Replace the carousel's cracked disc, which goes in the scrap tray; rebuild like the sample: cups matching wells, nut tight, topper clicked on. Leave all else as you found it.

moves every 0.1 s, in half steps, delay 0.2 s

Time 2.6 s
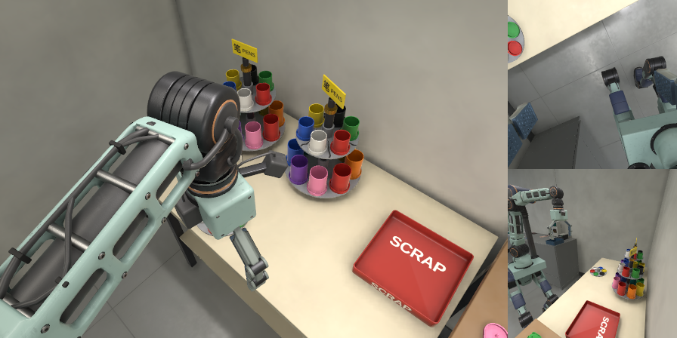C551 R482624316500600500558500419138e442570239

hold
R500496500
R500490500e500490500
R500480500e500476500
R500468500e500464500
R500458500e500460500
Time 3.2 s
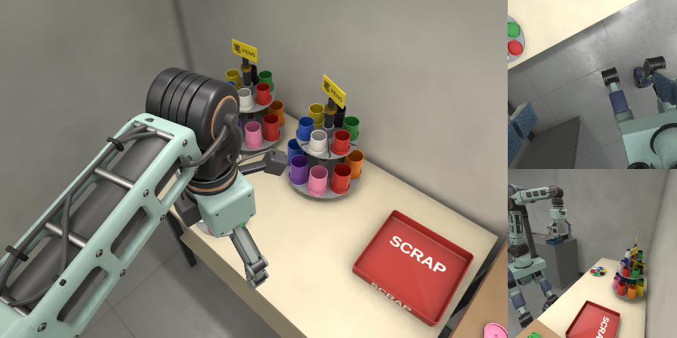C551 R482622316500600500558500419138e442567239

R500450500e500458502
R500450500e500458502
R500454500e500458502
R500458500e500458500
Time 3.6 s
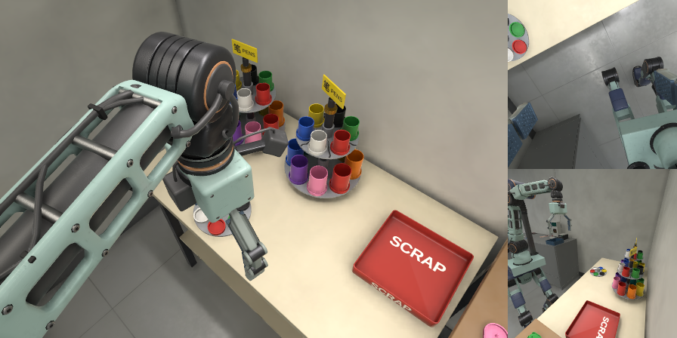C551 R482613316500600500558500419138e442561239

R500458500e500458500
R500458500e500458500
R500456500e500458500
R500462500e500460500
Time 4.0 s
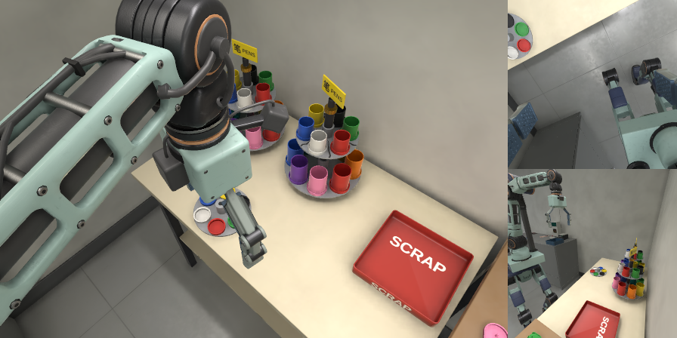C551 R482603316500600500558500418138e442551239

R500462500e500460500
R500462500e500458500
R500458500e500458500
R500456500e500458500
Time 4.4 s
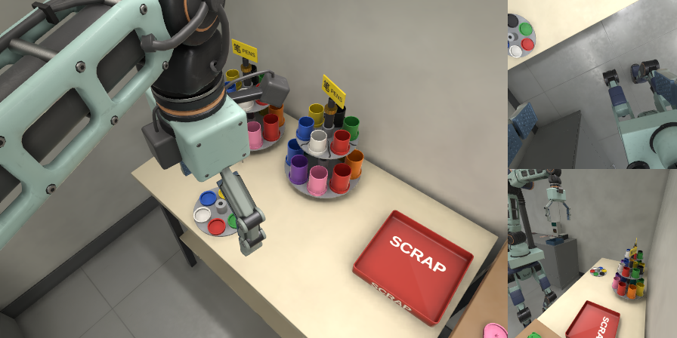C551 R482594316500600500558500419138e442542239

R500458500e500458500
R500460500e500458500
R500458500e500458500
R500460500e500460500
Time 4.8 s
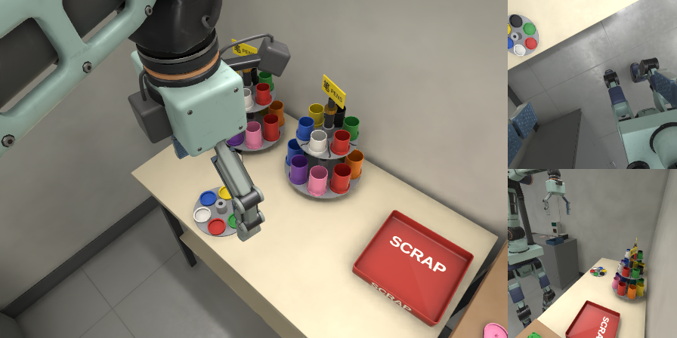C551 R482585316500600500558500419138e442533239

R500462500e500460500
R500464500e500458498
R500470500e500458498
R500482500e500472498
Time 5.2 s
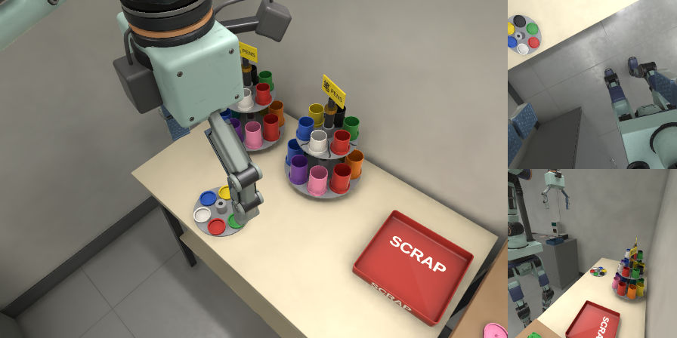C551 R482575316500600500558500419138e442522239

Re500488498
hold
R500498500
hold
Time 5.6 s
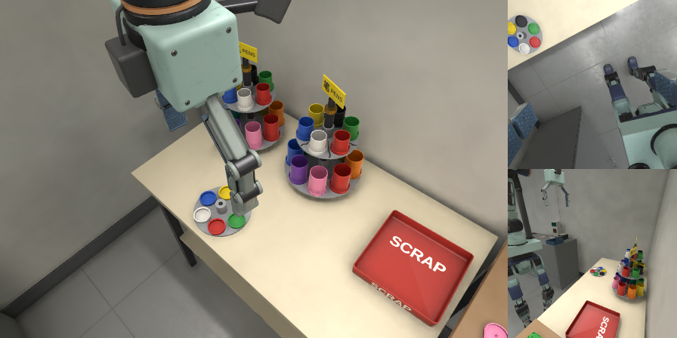C551 R482573316500600500558500418138e442518239

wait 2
B503503500
B509508500
B515514501
B521520501
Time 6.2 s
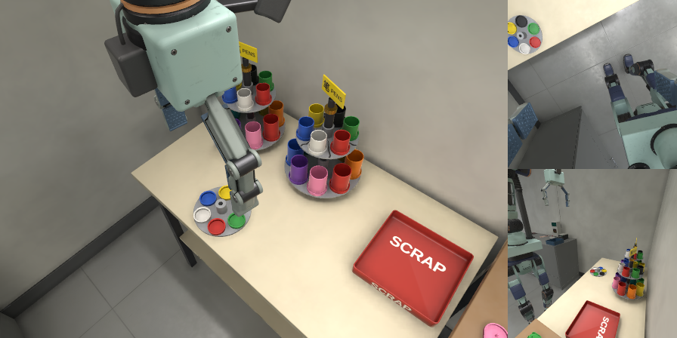C551 R482573316500600500558500418138e442518239

B526525501
B529528501
B533532501
B536534501
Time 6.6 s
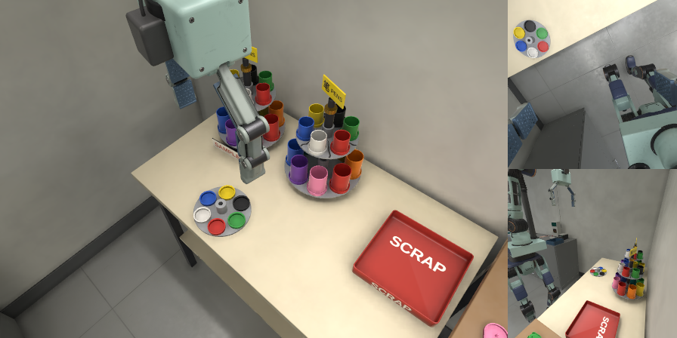C551 R484573330500600500558500419138e445518255

B537535501
B537535502
B537535502
B535533501
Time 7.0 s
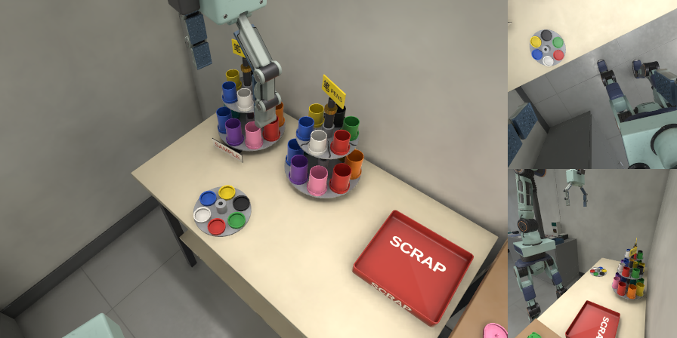C551 R488573351500600500558500419138e449518277

B533531501
B529528501
B525524501
B520519501
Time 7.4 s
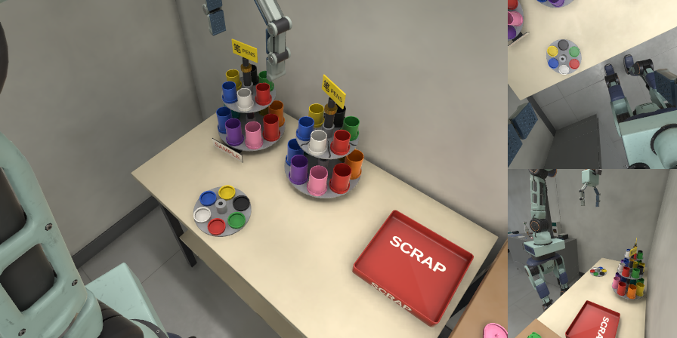C551 R492573372500600500559500419138e453518297

B514513501
B508507500
hold
hold
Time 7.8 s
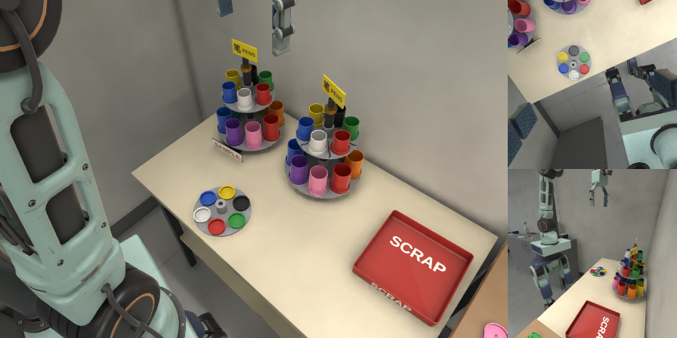C551 R494573383500600500559500419138e455518305

hold
hold
hold
R505498505
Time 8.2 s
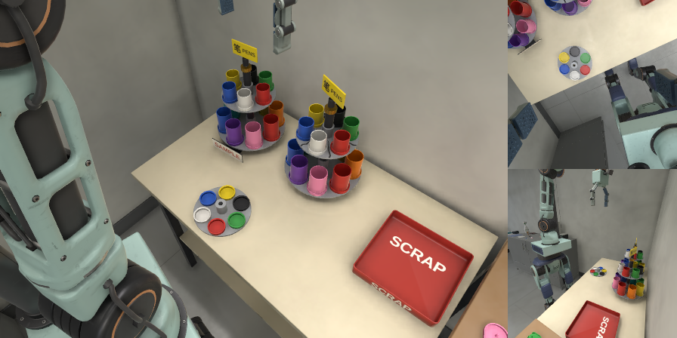C551 R494573383500600500559500419138e455518306

R513500514500500500476
R527518529
R540540542500502500500
R550560552500504500500
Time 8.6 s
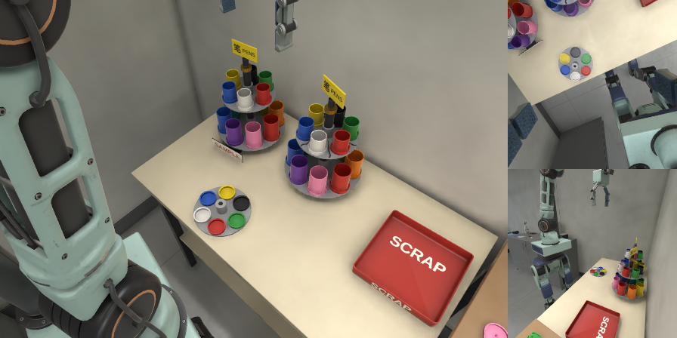C551 R495573384500600500559500419137e456518307

R558572559500506500500
R560576561500508500500
R561580563502508500500
R559580565502508498500
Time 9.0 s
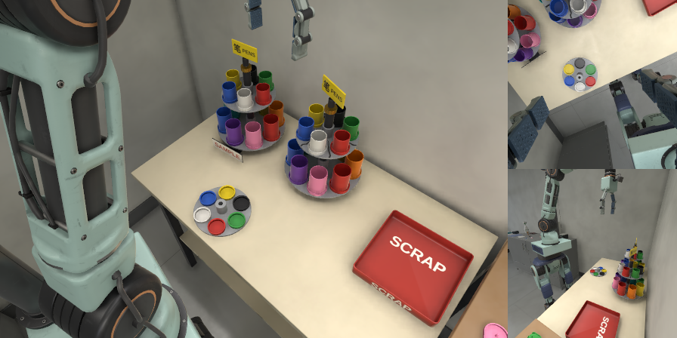C551 R507586397500600499556500417114e466525323

R559578565502508498500
R562576566502508500500
R561572564502506500500
R558564559502504500500
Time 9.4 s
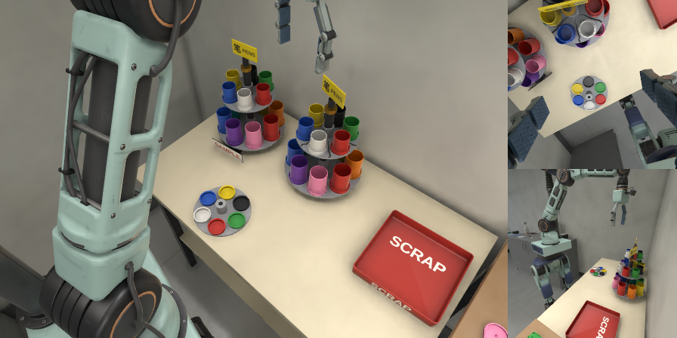C551 R518601409500600499552499414114e474533334

R551552554502504498500
R538534541
R522520526
R510506510
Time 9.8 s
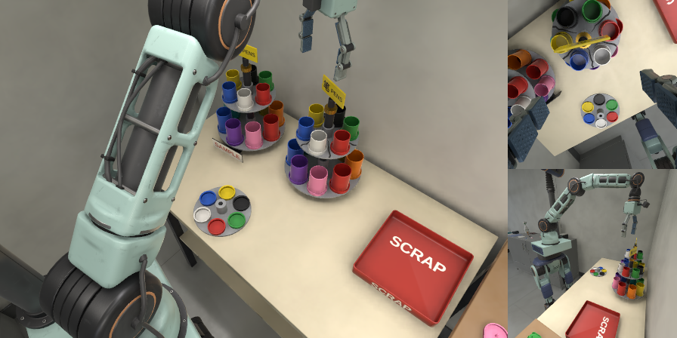C551 R532616423500600499548499412114e486552351

hold
hold
hold
R503512503
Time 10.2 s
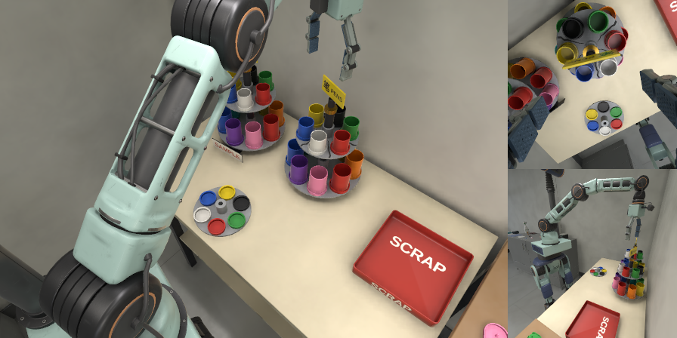C551 R534618425500600500548500412114e487554352

R509526504
R522548507500502500500
R528562508500504500500
R522570507
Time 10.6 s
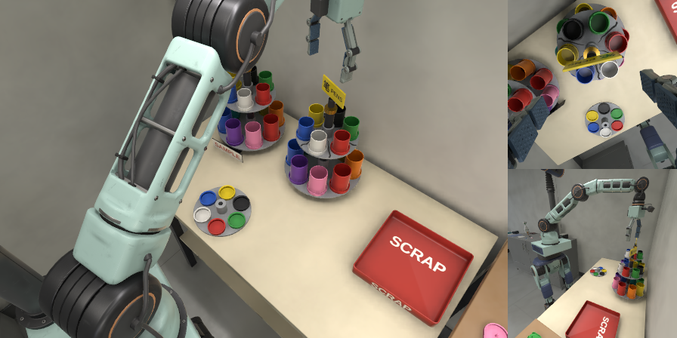C551 R534621426500600500548500412114e487555352

R511566504
R502552500
R500534498502500500462
R500516500
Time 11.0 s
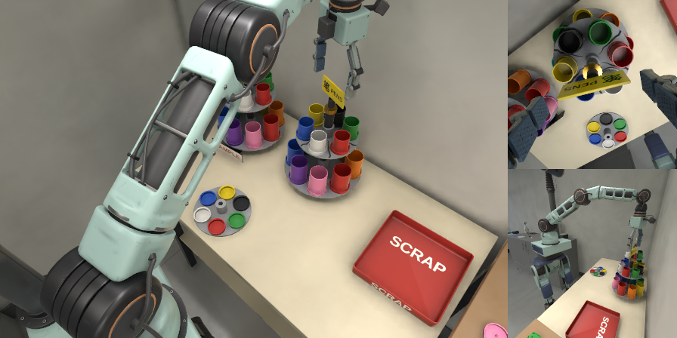C551 R539636427500600499547500412114e490561355

R500506500500500500500
hold
hold
R500490500
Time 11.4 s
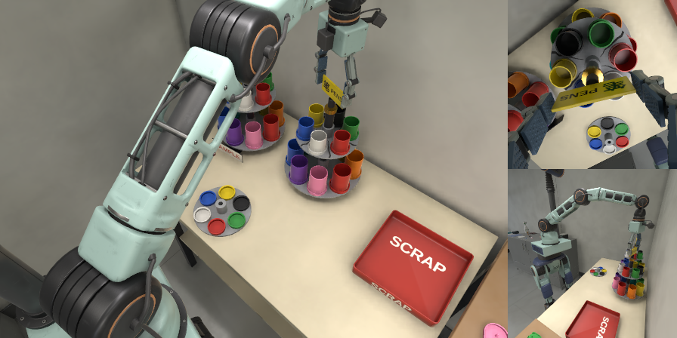C551 R539640427500600500547500412089e490561355

R500478500
R500462500
R497452497
R492476481
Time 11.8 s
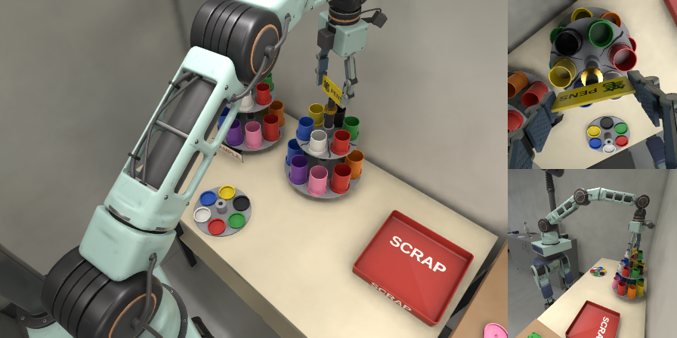C551 R539639427500600500547500412089e490561355

R485494460
R475516434500498500500
R468540417500494500500
R465560415498490500500
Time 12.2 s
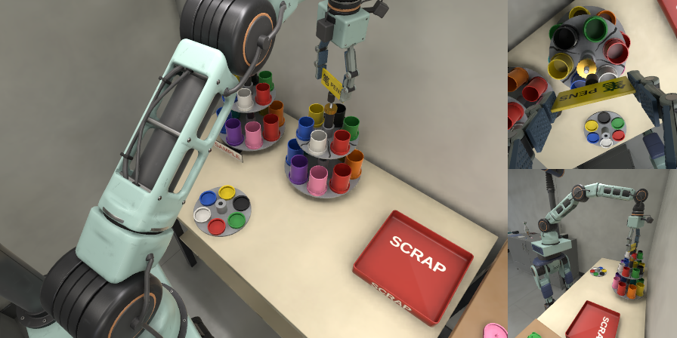C551 R537633423500600500547500412089e488554351

R465574415498490500500
R469582423498490502500
R470588427498488502500
R471594435498488500500
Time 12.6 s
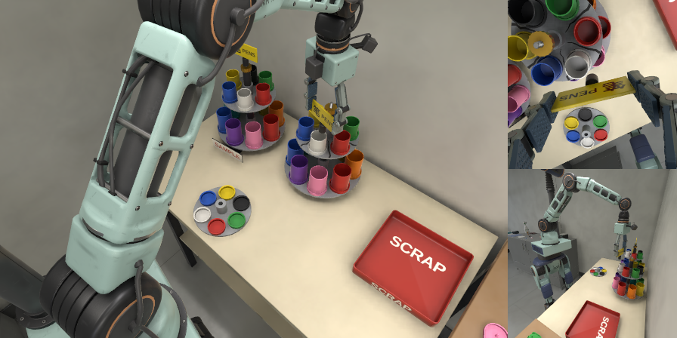C551 R530647404501600500553500415089e483539338

R475596440500488500500
R478598445500488500500
R481600451500488500500
R482606455498488500500
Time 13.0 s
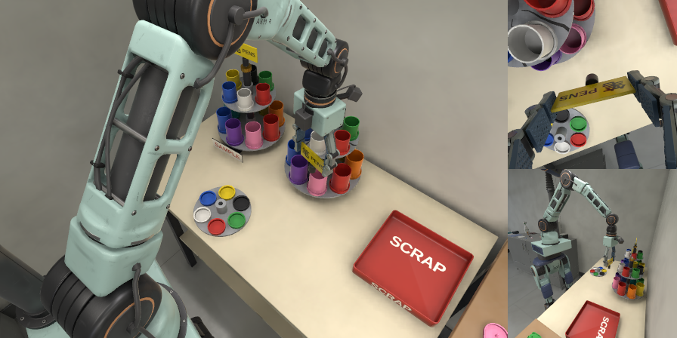C551 R525665391500600500559500420089e484539337

R483604461500490500500
R486596466500492500500
R490584473
R494558483
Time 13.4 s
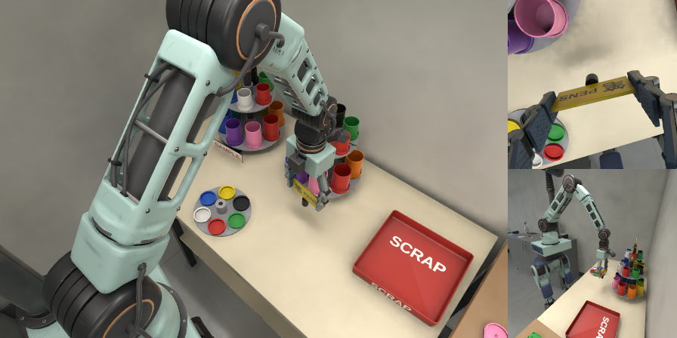C551 R520690381500600500567500426089e492549342

R496534491
R497516495
hold
hold
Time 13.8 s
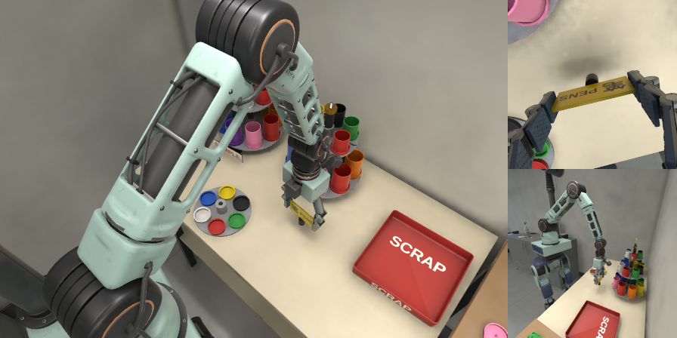C551 R519702377500600500568500426089e495554345

hold
R500508500
R500518500
R500526500
R500526500
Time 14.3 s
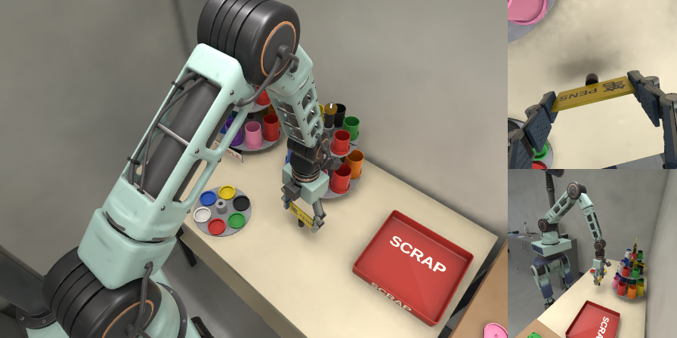C551 R519703377500600500568500426089e496556346

R500524500
R500518500500498500525
R500512500
R500508500
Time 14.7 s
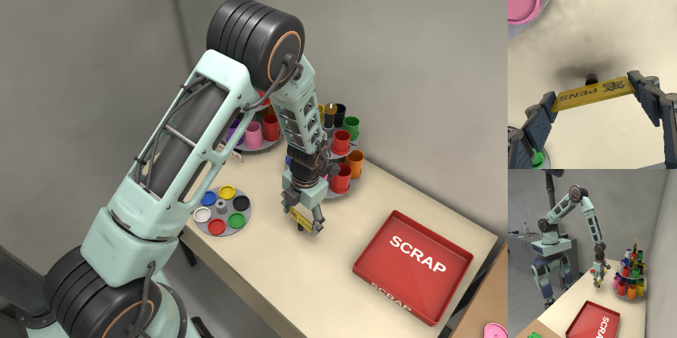C551 R519709377500600500568500426089e497559348

hold
hold
hold
hold
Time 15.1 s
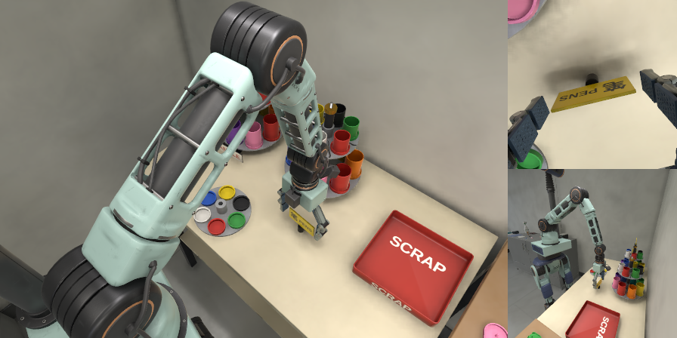C551 R519710377500600500568500427114e498560349

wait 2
R500486500
R500468500
R500444500500502500500
R500426500500508500500
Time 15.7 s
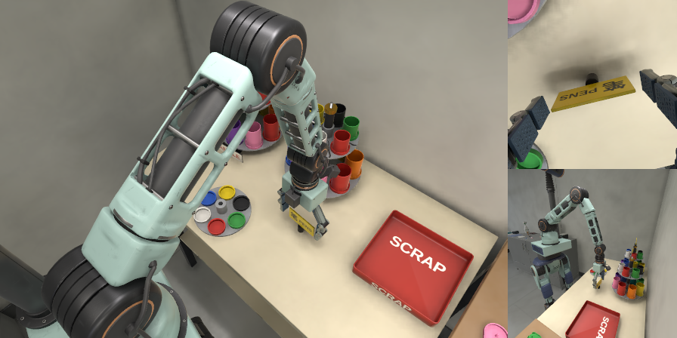C551 R519708377500600500568500427114e497558347

R501412504500530500500
R504402507500554500500
R505402515500574500500
R509404521498590500460
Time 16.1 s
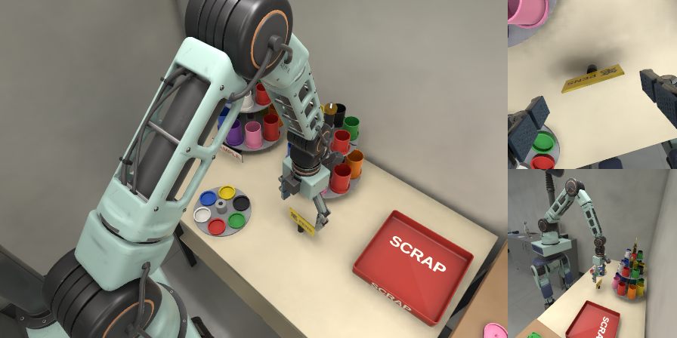C551 R519691378500600500556500417114e488545341

R512410528498594500460
R516412537500596500460
R518418545500594500460
R522420553500596500460
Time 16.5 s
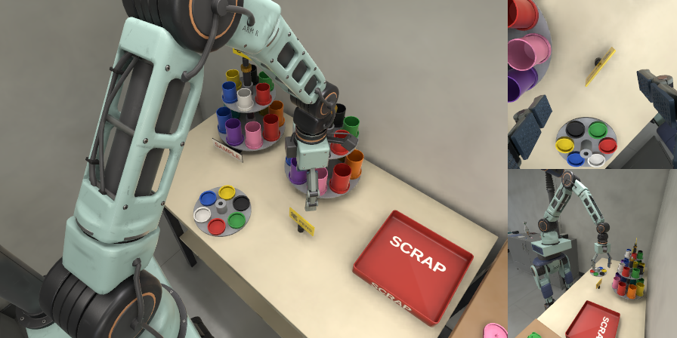C551 R521673382500600500501500400103e479538340

R525430560500594500472
R529438569500596500500
R531448575498596500500
R534458579498594498500
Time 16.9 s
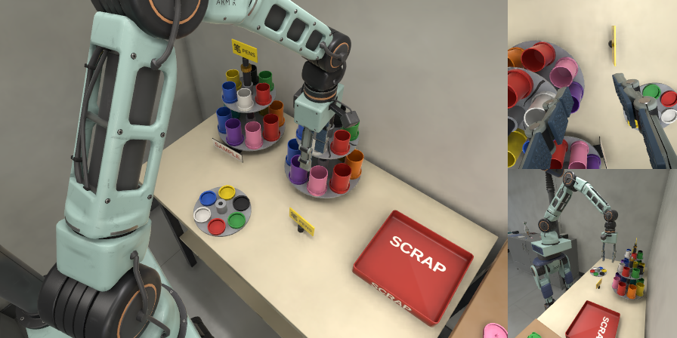C551 R525655393500600501435500424048e471537342

R537468584500594498500
R536476588502592498500
R535484585502574500500
R530492573502552500500
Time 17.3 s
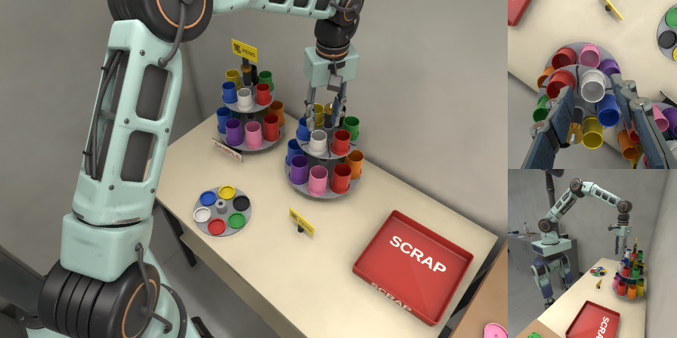C551 R532645409500600499401500486048e471547353

R526498556502530500500
R516502535502512500500
R508502517
hold
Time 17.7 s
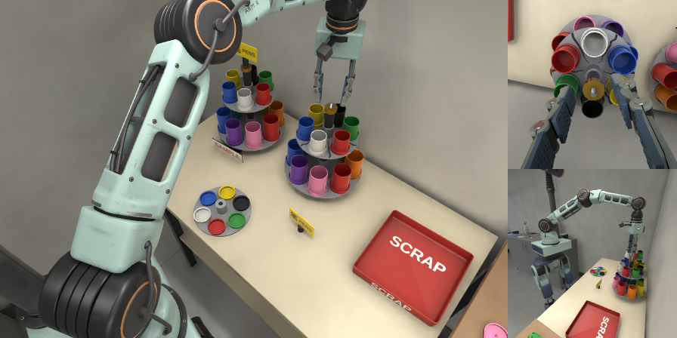C551 R538642426500600500404500528048e479564363

hold
hold
R500508502
R500520502
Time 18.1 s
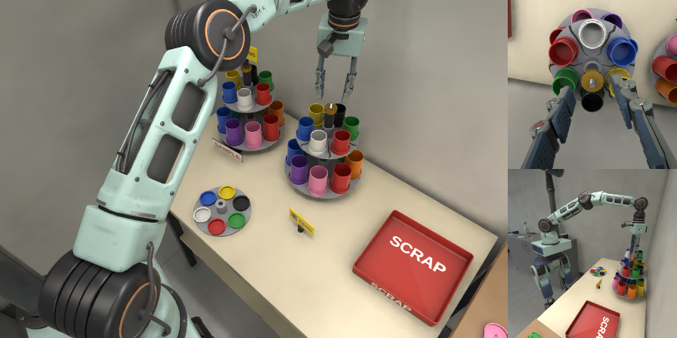C551 R539642427500600500404500529048e480565363

R500534502
R500542502
R500538502
R500526502500500500470
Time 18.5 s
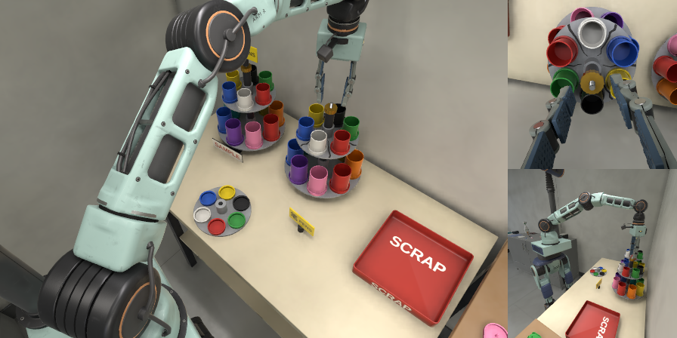C551 R539647428500600500404500529048e480567364

R500512500
R500506500
R500502500
hold
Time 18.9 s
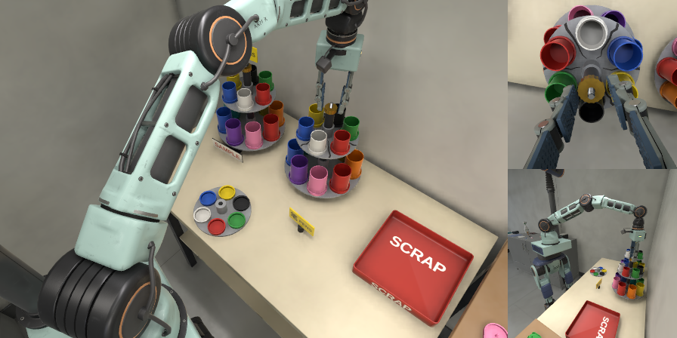C551 R539652428500600500404500529031e480568365

hold
R500502500500454500500
R500502500500406500500
R500502500500388500500
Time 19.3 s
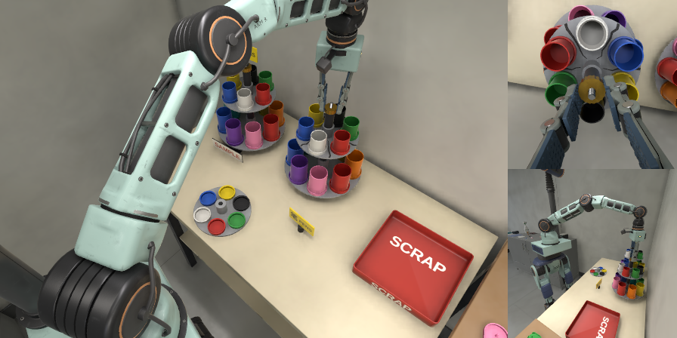C551 R539652428500600500403500525030e481568364

R500502500500386500500
R502502500500386500500
R502502500500388500500
R502502502500386500500
